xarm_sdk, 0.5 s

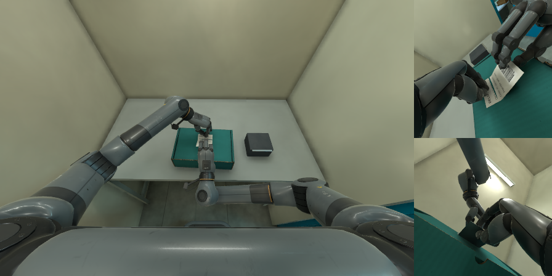R 473 15 132, 93 -1 -38, 38 0 93, 11, tips 17 32 123, 25 60 124, 6 60 124, -13 42 58. L 558 13 105, 0 -12 -99, 3 99 -12, 0, tips 16 -45 121, 24 -52 125, 6 -48 123, -13 -42 60. Base. Head 0 54. Camera 123 0 678, 58 0 -81, 0 -100 0
right.set_servo_cartesian([473.0, 15.4, 132.4, 112.2, 0.3, 89.2])
right.set_gripper_position(101)
right.move_thumb(16.9, 32.2, 122.8)
right.move_index(24.7, 60.0, 124.2)
right.move_middle(5.6, 60.1, 123.9)
right.move_ring(-13.5, 42.2, 58.3)
left.set_servo_cartesian([557.6, 12.9, 104.8, -173.4, 0.0, 178.4])
left.set_gripper_position(0)
left.move_thumb(16.3, -45.1, 121.3)
left.move_index(23.9, -52.0, 124.7)
left.move_middle(5.6, -48.4, 123.2)
left.move_ring(-13.4, -42.2, 59.5)
base.move(0.0, 0.0, 0.0)
head.move(0.1, 54.4)

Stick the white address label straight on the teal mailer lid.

right.set_servo_cartesian([439.0, 15.3, 130.9, 112.1, 0.3, 89.2])
right.set_gripper_position(202)
right.move_thumb(16.9, 25.2, 122.8)
right.move_index(24.7, 64.0, 124.2)
right.move_middle(5.6, 63.5, 124.8)
right.move_ring(-13.4, 41.0, 65.4)
left.set_servo_cartesian([557.6, 12.6, 104.8, -173.3, 0.1, 178.4])
left.move_thumb(21.2, -70.5, 109.3)
left.move_index(22.9, -35.2, 117.7)
left.move_middle(5.6, -37.4, 116.9)
left.move_ring(-13.5, -42.3, 56.7)
base.move(-0.2, 0.0, 0.0)
